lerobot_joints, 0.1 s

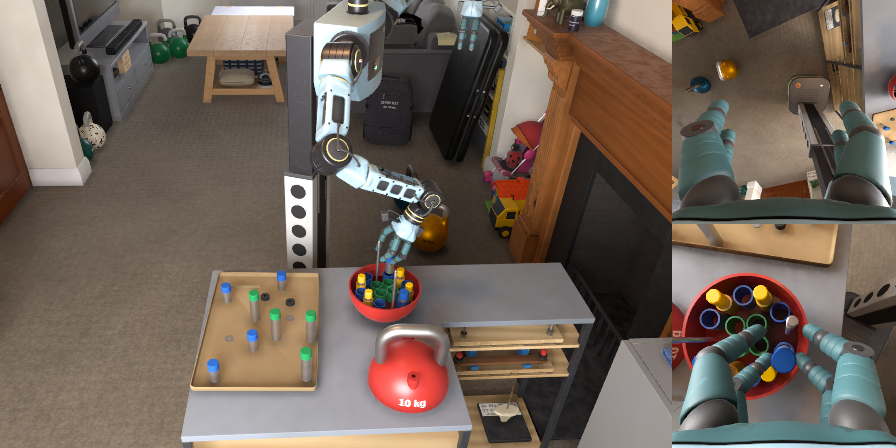R joints 5 52 -39 93 47 -96 -90, 268 -382 153, -43 -22 -88, -46 89 0, 38, tips 19 -27 131, 19 27 131, -19 19 132, -19 -20 132. L joints 150 67 -124 120 120 -99 138, 367 272 606, 0 0 -100, 0 -100 0, 112, tips 19 66 131, 19 -66 131, -19 -66 131, -19 66 131. Torso joints 872. Base. Camera 504 -1710 1158, -24 80 -56, 96 30 2
{"right_j1.pos": 5.3, "right_j2.pos": 52.0, "right_j3.pos": -38.5, "right_j4.pos": 93.2, "right_j5.pos": 46.7, "right_j6.pos": -96.5, "right_j7.pos": -89.7, "right_grip.pos": 34, "right_thumb_x.pos": 18.6, "right_thumb_y.pos": -26.9, "right_thumb_z.pos": 130.9, "right_index_x.pos": 18.6, "right_index_y.pos": 27.2, "right_index_z.pos": 131.2, "right_middle_x.pos": -18.6, "right_middle_y.pos": 19.3, "right_middle_z.pos": 131.8, "right_ring_x.pos": -18.6, "right_ring_y.pos": -19.9, "right_ring_z.pos": 131.8, "left_j1.pos": 150.2, "left_j2.pos": 66.7, "left_j3.pos": -124.3, "left_j4.pos": 119.6, "left_j5.pos": 119.5, "left_j6.pos": -99.2, "left_j7.pos": 138.4, "left_grip.pos": 100, "left_thumb_x.pos": 18.6, "left_thumb_y.pos": 66.1, "left_thumb_z.pos": 131.0, "left_index_x.pos": 18.6, "left_index_y.pos": -66.1, "left_index_z.pos": 131.0, "left_middle_x.pos": -18.6, "left_middle_y.pos": -66.1, "left_middle_z.pos": 131.0, "left_ring_x.pos": -18.6, "left_ring_y.pos": 66.1, "left_ring_z.pos": 131.0, "t1.pos": 871.7, "forward.pos": 0.0, "left.pos": 0.0, "turn_left.pos": 0.0}

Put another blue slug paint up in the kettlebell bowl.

{"right_j1.pos": 5.3, "right_j2.pos": 51.8, "right_j3.pos": -38.6, "right_j4.pos": 92.8, "right_j5.pos": 46.5, "right_j6.pos": -96.2, "right_j7.pos": -89.8, "right_grip.pos": 33, "right_thumb_x.pos": 18.6, "right_thumb_y.pos": -26.2, "right_thumb_z.pos": 130.9, "right_index_x.pos": 18.6, "right_index_y.pos": 26.5, "right_index_z.pos": 131.2, "right_middle_x.pos": -18.6, "right_middle_y.pos": 8.3, "right_middle_z.pos": 128.1, "right_ring_x.pos": -18.6, "right_ring_y.pos": -8.3, "right_ring_z.pos": 128.1, "left_j1.pos": 150.2, "left_j2.pos": 66.8, "left_j3.pos": -124.3, "left_j4.pos": 119.7, "left_j5.pos": 119.5, "left_j6.pos": -99.2, "left_j7.pos": 138.4, "left_grip.pos": 100, "left_thumb_x.pos": 18.6, "left_thumb_y.pos": 66.1, "left_thumb_z.pos": 131.0, "left_index_x.pos": 18.6, "left_index_y.pos": -66.1, "left_index_z.pos": 131.0, "left_middle_x.pos": -18.6, "left_middle_y.pos": -66.1, "left_middle_z.pos": 131.0, "left_ring_x.pos": -18.6, "left_ring_y.pos": 66.1, "left_ring_z.pos": 131.0, "t1.pos": 871.9, "forward.pos": 0.1, "left.pos": 0.1, "turn_left.pos": 0.0}
